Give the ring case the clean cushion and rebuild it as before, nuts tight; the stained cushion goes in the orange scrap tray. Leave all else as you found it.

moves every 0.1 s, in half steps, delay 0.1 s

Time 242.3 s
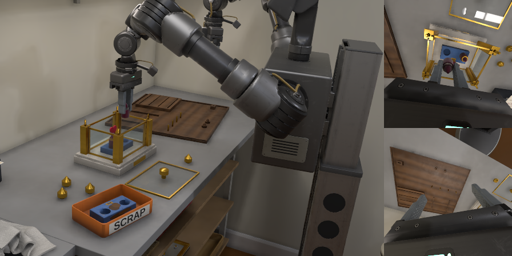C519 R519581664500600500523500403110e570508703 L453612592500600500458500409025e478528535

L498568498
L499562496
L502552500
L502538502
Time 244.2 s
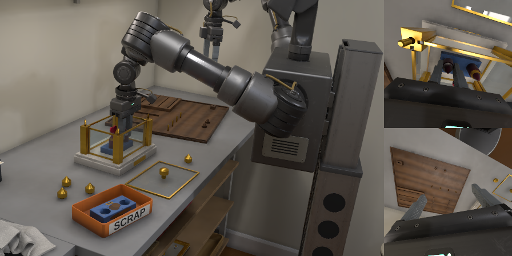C519 R519581664500600500523500403110e570508703 L453633592500600500458500409025e472541537

L498510500
L500510500
L500508500
hold
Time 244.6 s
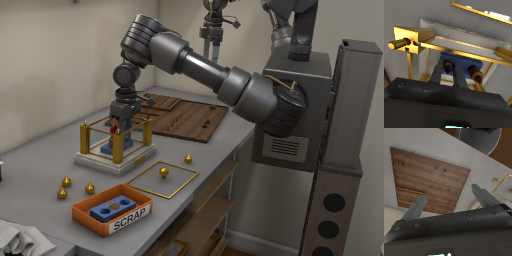C519 R519581664500600500523500403110e570508703 L453635592500600500458500409025e471543537

hold
hold
L500502498500500500525
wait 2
L500500500
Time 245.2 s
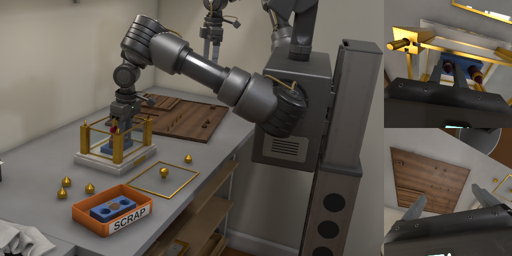C519 R519581664500600500523500403110e570508703 L453636592500600500458500409033e471543537

hold
L502482500
L500458500
L500438500
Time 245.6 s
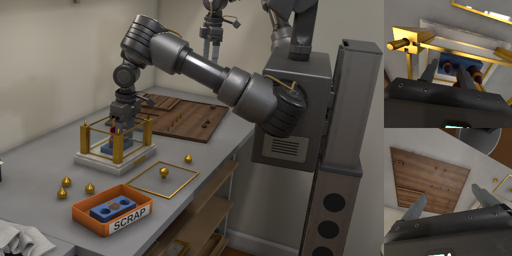C519 R519581664500600500523500403110e570508703 L453633592500600500458500409050e472541537

L500430500
L502428498500504500500e522452497
L505426495500512500500e526446495
L513440488500528500500e522454487
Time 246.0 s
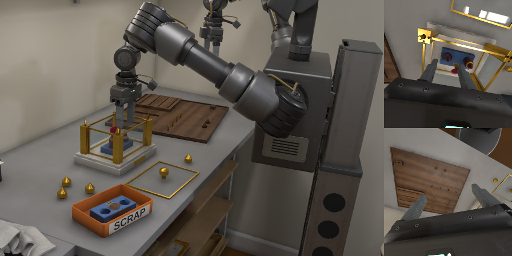C519 R519581664500600500523500403110e570508703 L453620592500600500457500410050e475534536

L519462479500546500500e517462480
L523482475500558498500
L525494475500564498500
L528498470500570500500
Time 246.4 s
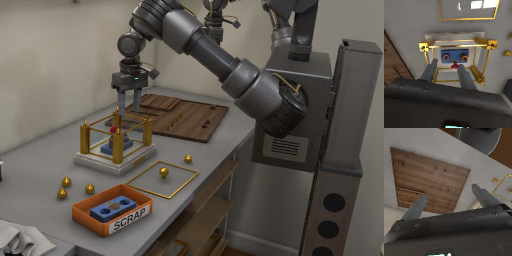C519 R519581664500600500523500403110e570508703 L457611588500600500431500427050e479525531

L532500466500582500500
L535500463498588500500e514474466
L537500461498592500500e516472466
L537498463500594500500e515474464
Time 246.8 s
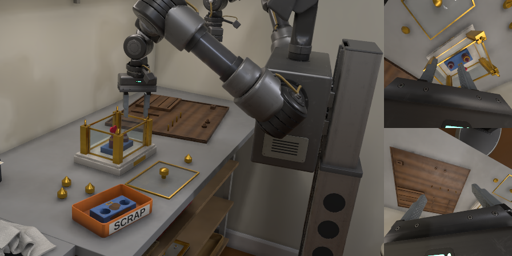C519 R519581664500600500523500403110e570508703 L463611581500600500402500478050e481521524

L537500463500592500500e515478464
L535500461500592500500e516480466
L535498463500590498500e516482466
L537506463500590498500e512486468
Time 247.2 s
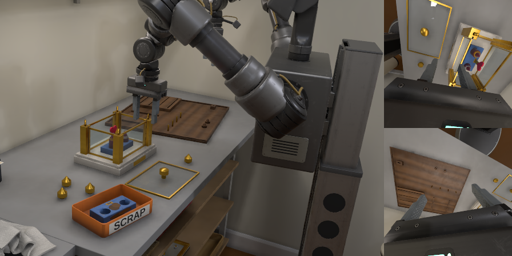C519 R519581664500600500523500403110e570508703 L472611572500600500415500553050e485514514

L537518463500592500500
L534532463500588500500
L532548466498582500500
L530560468498580500500e481522494
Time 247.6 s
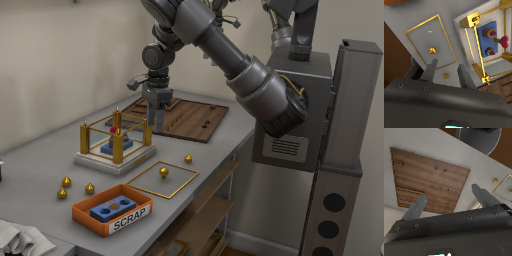C519 R519581664500600500523500403110e570508703 L480616564500600500467500594050e484516509

L530562470500578500500e479528497
L529558472500572500500e477530497
L525552475500560500500e478530499
L519544479500546500500e480528501
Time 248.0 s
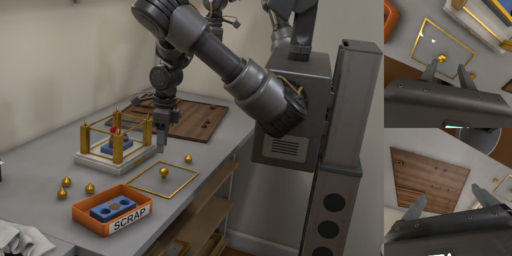C519 R519581664500600500523500403110e570508703 L486629558500600500522500598050e479522508

L512532486500532500500e484522502
L507520493500518500500
L504506497500508500500
L502500500
